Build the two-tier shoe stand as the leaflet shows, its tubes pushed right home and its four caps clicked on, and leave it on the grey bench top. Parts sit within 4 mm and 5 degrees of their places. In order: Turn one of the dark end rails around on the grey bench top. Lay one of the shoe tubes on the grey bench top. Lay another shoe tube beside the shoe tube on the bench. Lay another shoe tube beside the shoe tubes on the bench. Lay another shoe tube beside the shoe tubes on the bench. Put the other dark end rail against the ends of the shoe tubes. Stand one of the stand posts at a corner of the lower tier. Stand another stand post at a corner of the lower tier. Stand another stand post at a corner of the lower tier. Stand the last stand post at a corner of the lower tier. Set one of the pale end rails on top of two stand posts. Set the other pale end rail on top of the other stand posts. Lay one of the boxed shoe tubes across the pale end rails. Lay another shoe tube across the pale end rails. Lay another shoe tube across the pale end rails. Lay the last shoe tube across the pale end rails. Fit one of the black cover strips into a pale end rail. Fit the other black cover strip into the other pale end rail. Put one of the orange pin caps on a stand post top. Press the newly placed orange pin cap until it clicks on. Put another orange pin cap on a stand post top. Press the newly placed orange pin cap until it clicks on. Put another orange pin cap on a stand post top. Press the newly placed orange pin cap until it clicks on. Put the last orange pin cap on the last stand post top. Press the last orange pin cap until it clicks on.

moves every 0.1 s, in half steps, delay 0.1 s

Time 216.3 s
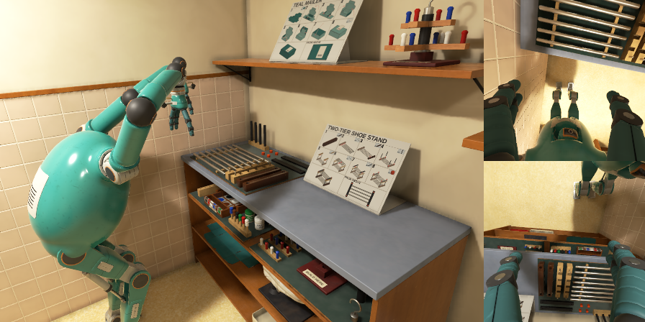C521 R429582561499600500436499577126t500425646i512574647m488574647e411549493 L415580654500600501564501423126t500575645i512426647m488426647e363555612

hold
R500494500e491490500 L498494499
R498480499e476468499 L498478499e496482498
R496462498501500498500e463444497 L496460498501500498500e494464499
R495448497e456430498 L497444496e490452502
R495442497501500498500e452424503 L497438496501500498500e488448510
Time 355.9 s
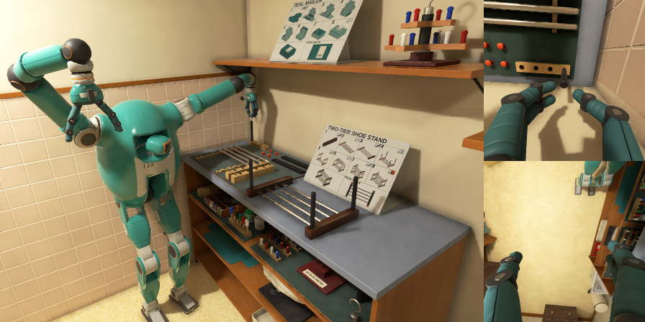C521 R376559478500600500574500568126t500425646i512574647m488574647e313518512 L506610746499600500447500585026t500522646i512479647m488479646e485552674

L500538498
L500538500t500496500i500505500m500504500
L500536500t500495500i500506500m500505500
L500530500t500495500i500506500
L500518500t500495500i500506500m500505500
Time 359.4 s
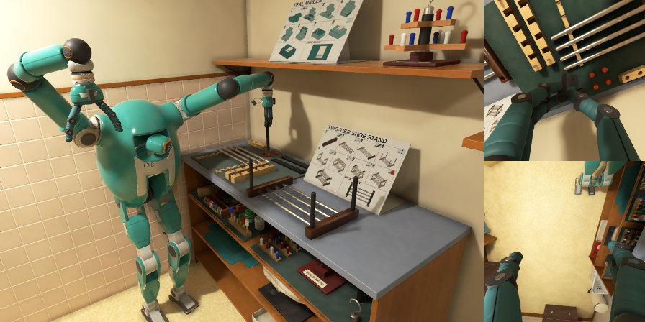C521 R376559478500600500574500568126t500425646i512574647m488574647e313518512 L526602646499600500494500600005t500512646i512489647m488489647e478546591

L521504393498514500500
L522508393500516500500
L522512393500516500500
L519516391498516500500
L520522393498516500500
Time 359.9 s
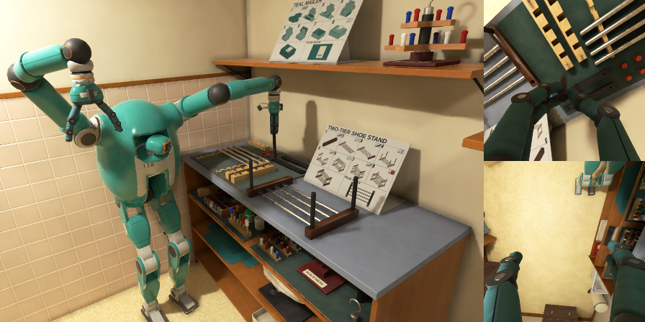C521 R376559478500600500574500568126t500425646i512574647m488574647e313518512 L531604617499600500508500600005t500512646i512489647m488489646e469549579

L522524395498514498500
L520524397500514498500
L519524403500514500500
L515520422498512500500
L511512445498508498500
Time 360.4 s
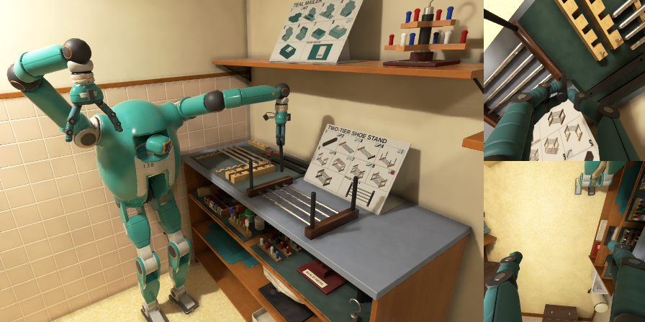C521 R376559478500600500574500568126t500425646i512574647m488574647e313518512 L537610589499600500521500598005t500512646i512489647m488490646e464556573

L505506471
hold
hold
hold
hold
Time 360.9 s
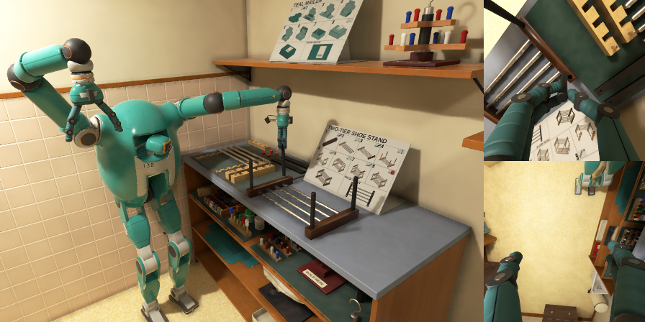C521 R376559478500600500574500568126t500425646i512574647m488574647e312518512 L538612584500600499523501597005t500512646i512489647m488490646e464558572

L512504510e512494512
L524508518
L526508522
L521512517
L514510508m500504499
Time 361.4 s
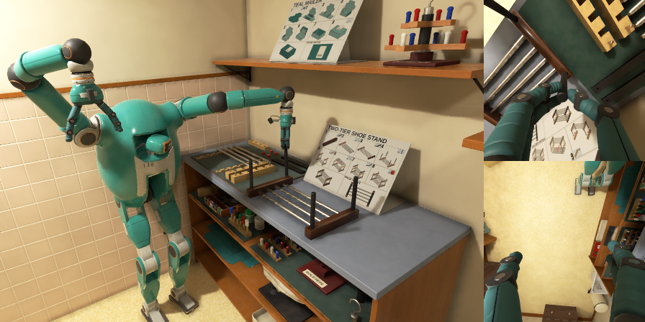C521 R377559478500600500574500568126t500425646i512574647m488574647e313518512 L542613588500600499523501597005t500512646i512489647m488490646e468557576

L505514503
L500516500
L500516500
L502516500500500502500
L504520499501500504500t500492497i500509497m500506498
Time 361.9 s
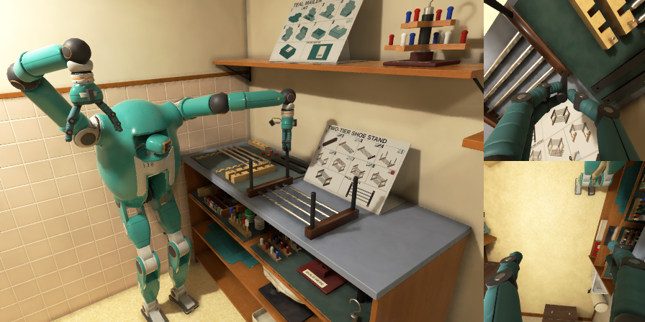C521 R376559478500600500574500568126t500425646i512574647m488574647e312518512 L543616588500600499523501597005t500511645i512489647m488489646e469559576

L504520501t500491496i500510496m500507497
Lt500491496
hold
hold
L504502501500500502500
L504488499
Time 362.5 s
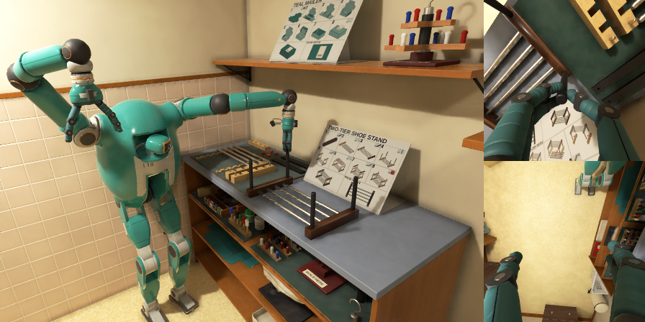C521 R376559478500600500574500568126t500425646i512574647m488574647e313518512 L544617588499600499524501597004t500511645i512490646m488490646e471560577

L490480490500500502500
L472476481500500502500t500492497i500508497m500505498
L466482478501500504500t500493498i500507498m500504499
L473490483
L486498492t500493497
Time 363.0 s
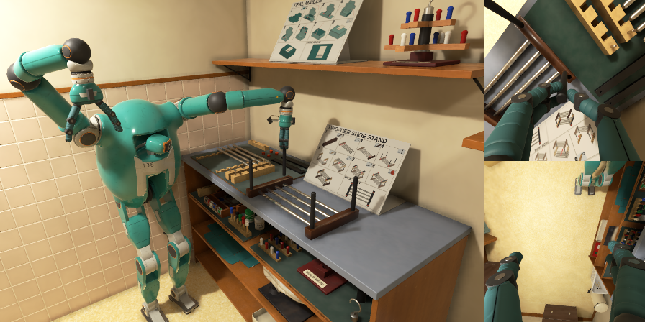C521 R376559478500600500574500568126t500425646i512574647m488574647e312518512 L539612584496600499523502597005t500511645i512490647m488489646e468558575

Li500508497
L500500500
hold
hold
hold
L516504507
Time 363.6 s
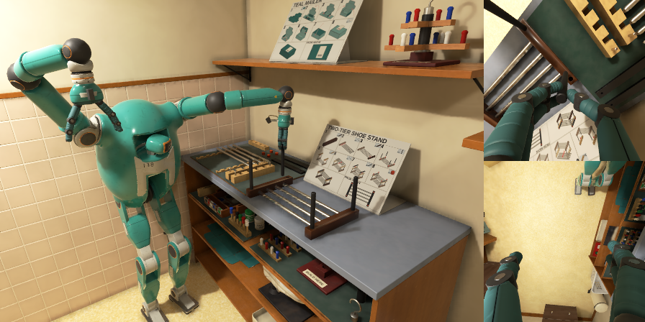C521 R376559478500600500574500568126t500425646i512574647m488574647e312518512 L538612584496600499524502597005t500511645i512490647m488489646e466557574

L529508513
L533510516
L529510513498500500500
L516510507
L504514501
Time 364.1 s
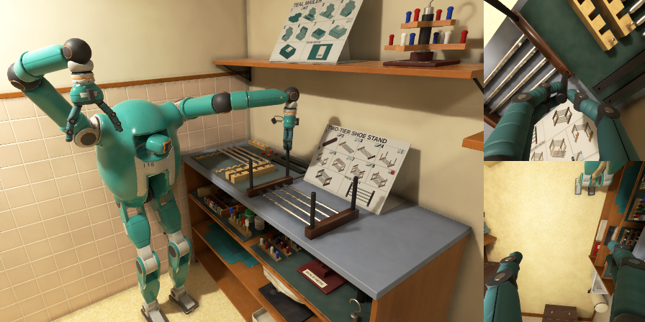C521 R377559478500600500574500568126t500425646i512574647m488574647e312518512 L544614587495600499523502597005t500511645i512490647m488489646e472559579

L500516500
L500518500
L500516502
L501516504498500500500
hold
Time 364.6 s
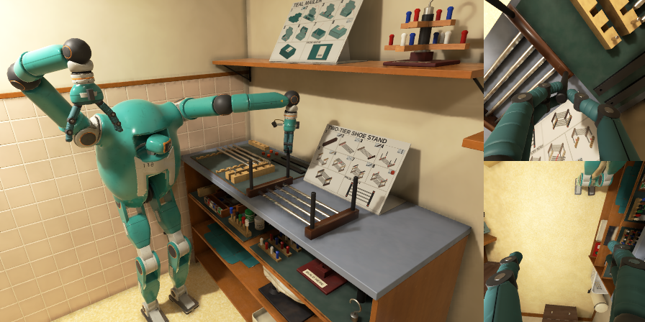C521 R376559478500600500574500568126t500425646i512574647m488574647e312518512 L545618587495600498523503597005t500511645i512490647m488489646e473561579

hold
L500500500
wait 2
L498506502
L498512502498500500500
L500514502
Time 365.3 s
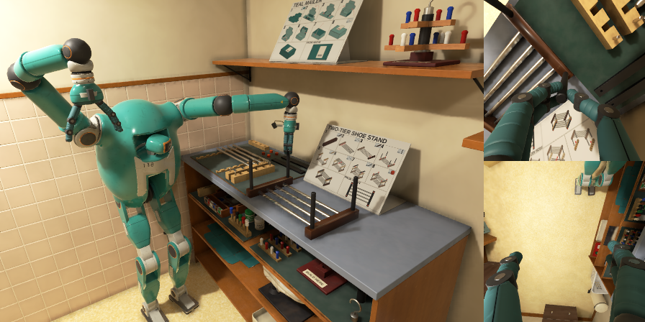C521 R376559478500600500574500568126t500425646i512574647m488574647e312518512 L544620588495600497524504597005t500511645i512490647m488489646e473562579

L501514504498500500500t500495498i500506497m500504498
Lt500498499i500502499m500501499
Lt500501500i500499500m500499500
Lt500502500i500498500m500497500
Lt500503500i500496500m500496500
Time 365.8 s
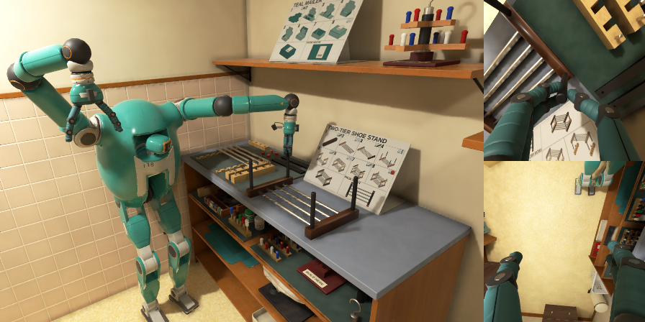C521 R376559478500600500574500568126t500425646i512574647m488574647e312518512 L544622588495600496524505597007t500512645i512489647m488489646e473562579

Lt500504500i500495500m500495500
Lt500509500i500489500m500490501
Li500492500m500493501
Lt500505500i500495499
Lm500499500
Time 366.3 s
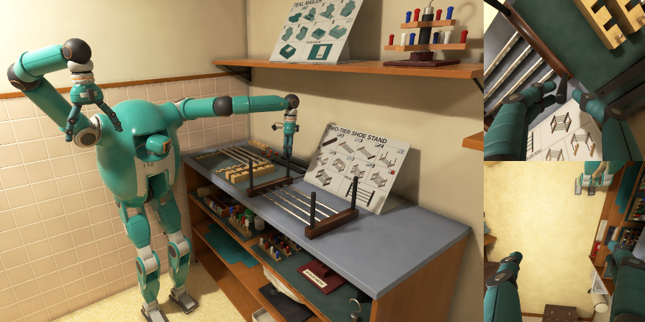C521 R376559478500600500574500568126t500425646i512574647m488574647e313518512 L544622588495600496524505597025t500521645i512479647m488480647e473563579

L500496500
L500476500
L495456497500498500500t500504500i500496500m500495500
L473462483500490500500t500507500i500493500m500493500
L445482467500482500500
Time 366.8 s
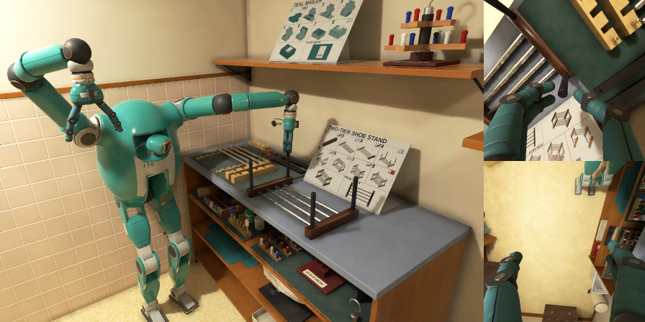C521 R377559478500600500574500568126t500425646i512574647m488574647e312518512 L544616588495600496522505597029t500524645i512477646m488477647e473560579

L424508459502474500500m500496500
L413528459504468499500e414508438
L410542471504466501500
L411544489504464501500
L414542509502462500500
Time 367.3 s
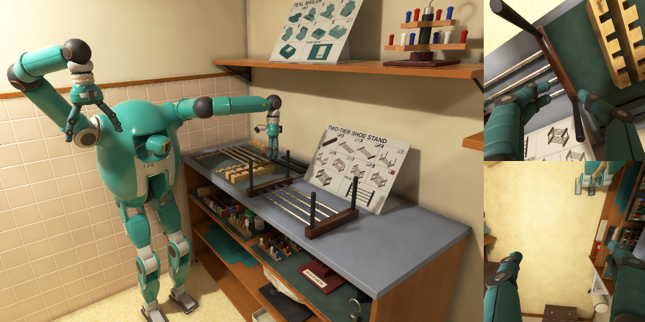C521 R376559478500600500574500568126t500425646i512574647m488574647e313518512 L522622579497600497495503600040t500529645i512472646m488472647e453561565

L417544525502462500500
L425544544504462499500
L431544559504464501500
L442540571504468501500e477516494
L453536577502470500500e493512497
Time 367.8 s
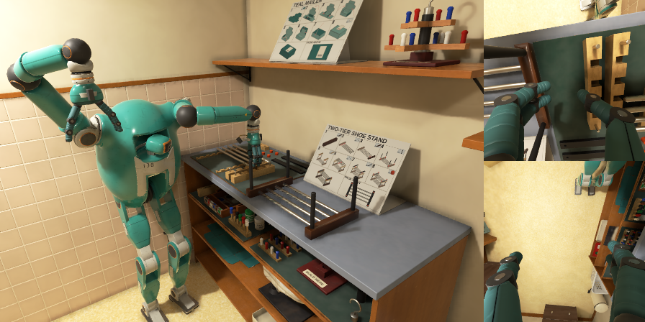C521 R376559478500600500574500568126t500425646i512574647m488574647e313518512 L502633589499600499462501592040t500529645i512472646m488472647e436567558

L465528565502476500500
L474522547502484500500
L486508525502492500500
L495504509
hold
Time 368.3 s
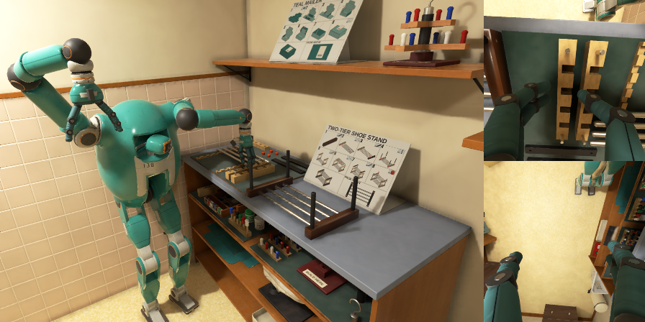C521 R376559478500600500574500568126t500425646i512574647m488574647e312518512 L494638602499600500448500585040t500529645i512472646m488472647e435570557

hold
hold
hold
L514506508
L529514517
L541522523
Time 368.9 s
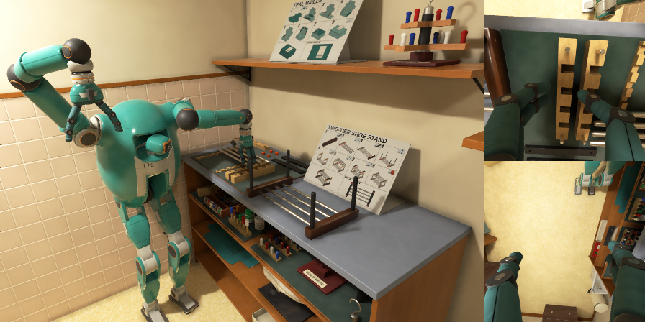C521 R376559478500600500574500568126t500425646i512574647m488574647e312518512 L495639603499600500448500585040t500529645i512472646m488472647e437571558

L541528523
L527532517
L514536510t500496500i500504500m500505500
L505536503t500495500
L502532500t500495500i500504500m500505500
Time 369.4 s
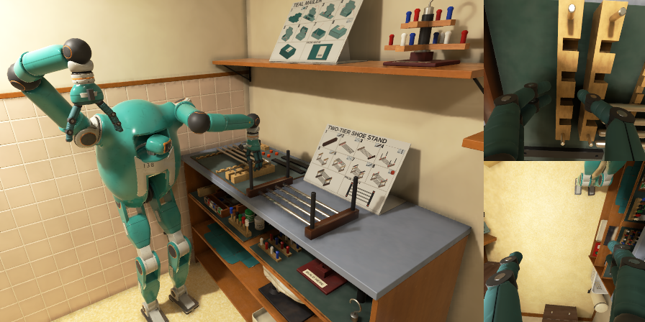C521 R377559478500600500574500568126t500425646i512574647m488574647e312518512 L504647607499600500448499585039t500528645i512472646m488473647e447576561

L500518500t500495500i500504500m500505500
Lt500501500i500504500m500505500
Lt500501500i500504501m500505500
Li500504501m500500499
L500498500i500505500
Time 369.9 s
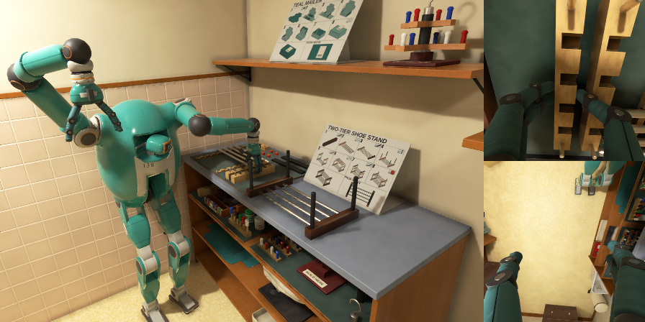C521 R376559478500600500574500568126t500425646i512574647m488574647e312518512 L504651608499600500448500585030t500526646i512478646m488479647e447578561

L500478500i500506500
L502452498t500493498i500505498m500506499e498464498
L509424492t500481493i500513495m500515496
L516410487t500472488i500520491m500523492
L524404477t500474487i500520491m500522491
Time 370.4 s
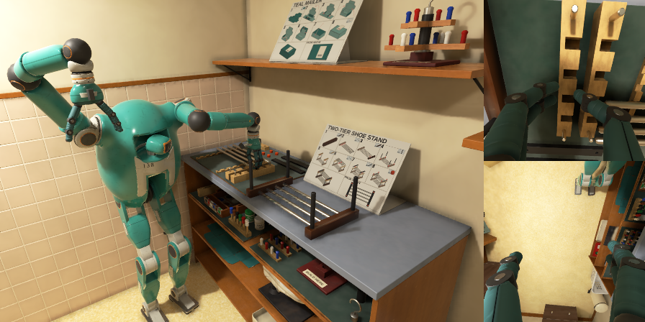C521 R376559478500600500574500568126t500425646i512574647m488574647e313518512 L505642607499600500448500585018t500519644i512486645m488484645e447572561

L530404472t500506506i500497504m500498504
L534402472t500510509i500494506m500494506
L533402470t500508507i500496505m500495505
L533404470t500500502i500502501m500501501e509446517
L533410466t500496500i500504500m500504500
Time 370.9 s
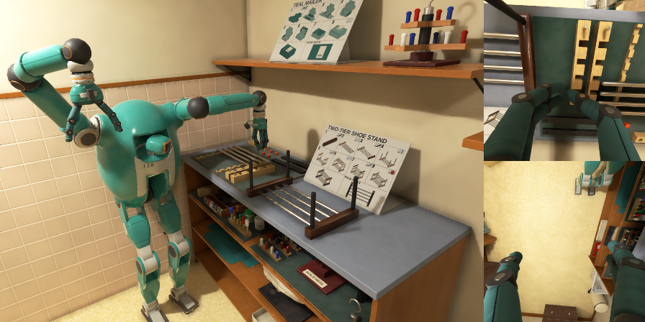C521 R376559478500600500574500568126t500425646i512574647m488574647e313518512 L512615600499600500448499585004t500512645i512491646m488491646e448559563

L529436444498502500500t500496500i500504500m500505500
L524468420t500496500
L535490412498500498500t500497499i500502499m500502499
L548498418t500486493i500511495m500511495
L544502437t500477486i500519490m500519490
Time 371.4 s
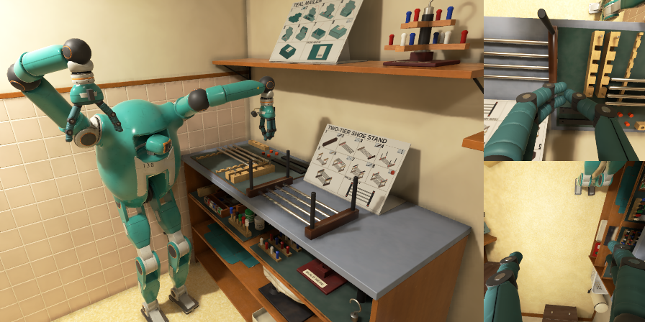C521 R376559478500600500574500568126t500425646i512574647m488574647e313518512 L521601583500600500448500586000t500507645i512496646m488496646e449553565

L531502456t500476485i500520489m500519489
L516500477t500484491i500514493m500513493
Lt500491495i500508496m500507496
Lt500497498i500503499m500502499
Lt500503501i500498501m500497501
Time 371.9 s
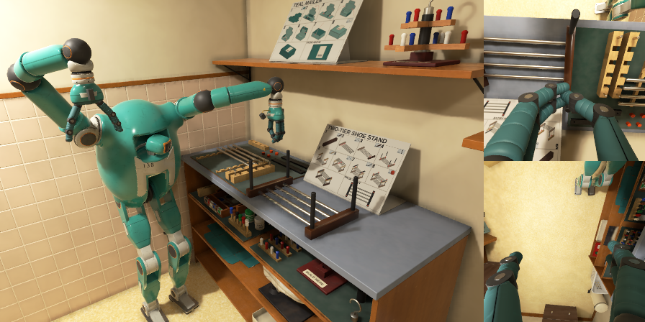C521 R376559478500600500574500568126t500425646i512574647m488574647e312518512 L528601573500600499448501585000t500503643i512499645m488499645e454554567

B501500500
B505498500
Lt500501500 B514494500
L501502496 B525490500
B535487500
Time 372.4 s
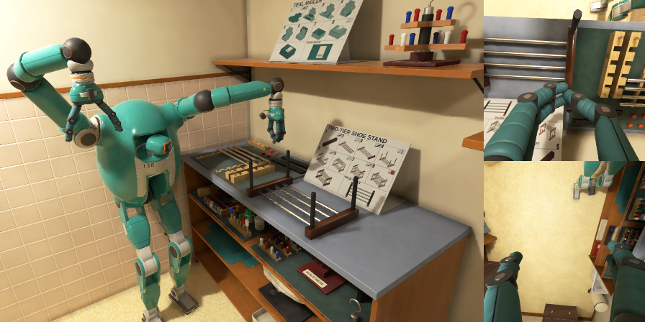C521 R377559476500600499574500568126t500425646i512574647m488574647e313518509 L528601572500600499448501585000t500506644i512497646m488497646e455554565

B543484500
Lm500501500 B550481500
B556478500
B561476499
B563476499
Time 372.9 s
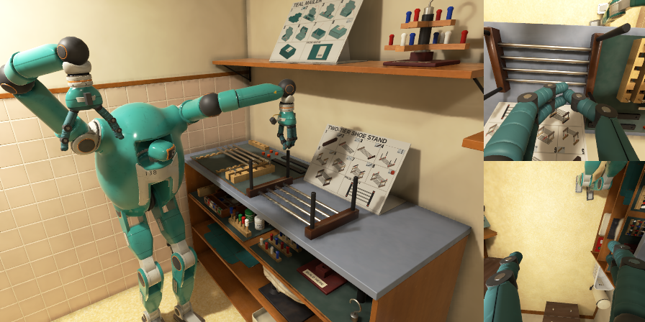C521 R387559452500600499574500568126t500425646i512574647m488574647e323518486 L538601547500600499448501585000t500506644i512497646m488497646e464554541

Lt500499500 B563476500
B562476500
B559477500
B555479500
Lm500501500 B548481500
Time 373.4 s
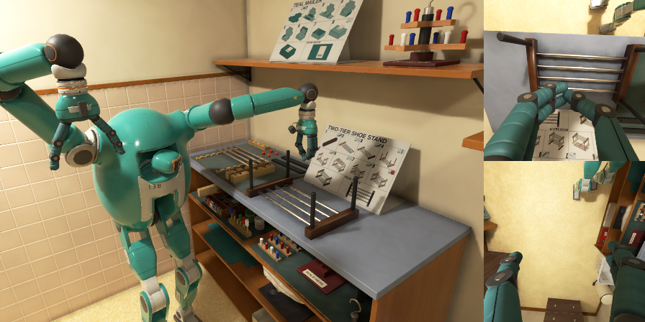C521 R399559418500600500574500567126t500425646i512574647m488574647e335518452 L551602513500600499448501585000t500506644i512497646m488497646e477554507

Li500501500 B541484500
B532488500
Lt500499500 B523491499
B513495499
Li500501499
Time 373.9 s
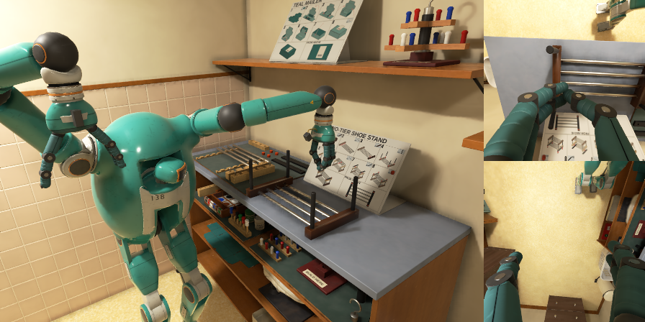C521 R407559397500600500574500567126t500425646i512574647m488574647e343518432 L559602492500600499448501586000t500506644i512498646m488497646e485554487

hold
hold
hold
hold
L501514506
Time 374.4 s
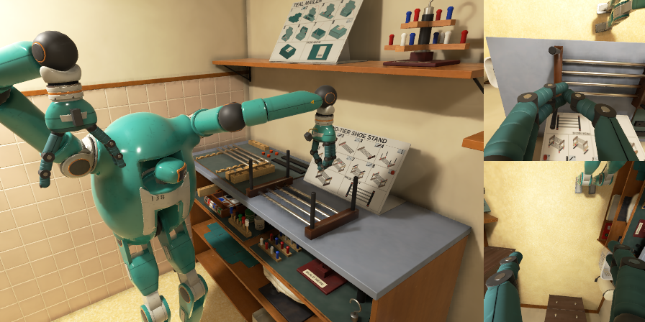C521 R407559397500600500574500567126t500425646i512574647m488574647e343518431 L559601492500600499448501586000t500506644i512498646m488497646e485554486

L501526516
L500530520500498500500
L499526516
L499516508
hold
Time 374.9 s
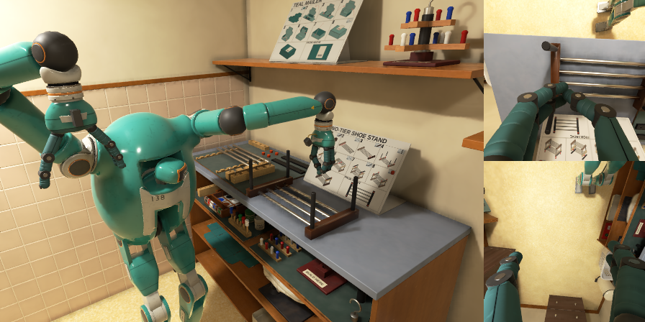C521 R407559397500600500574500567126t500425646i512574647m488574647e344518431 L559607495500600499447501585000t500506644i512498646m488497646e485557485

hold
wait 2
L491506518500502500500t500501500i500499500m500499500
L479514540500504500500t500510501i500489501m500489501
L466520561500506500500t500520502i500483501m500483501
L459524577500508500500t500521501i500477500m500477500
